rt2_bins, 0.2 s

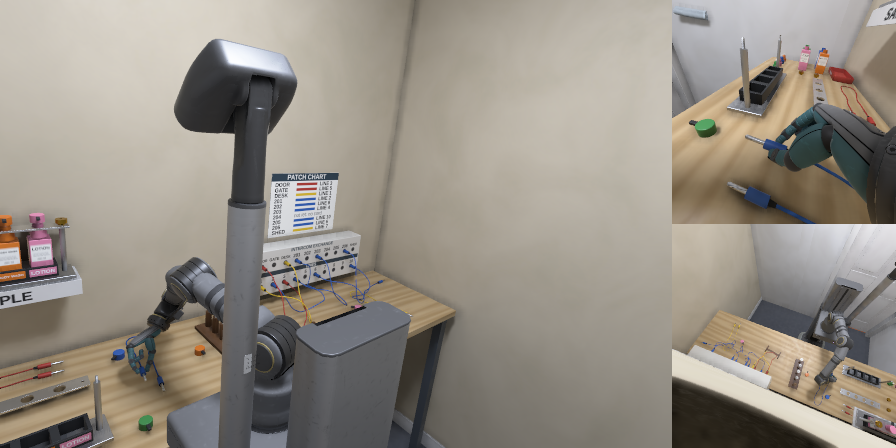R 456 151 58, -58 12 -80, 17 99 3, 4, tips 14 27 104, 14 49 105, 6 38 53. Base. Camera -518 433 777, 69 -68 -26, -67 -73 11

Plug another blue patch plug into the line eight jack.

0 134 124 171 142 131 109 255 128 128 128 128 128 128 128 128 128 128 128 128
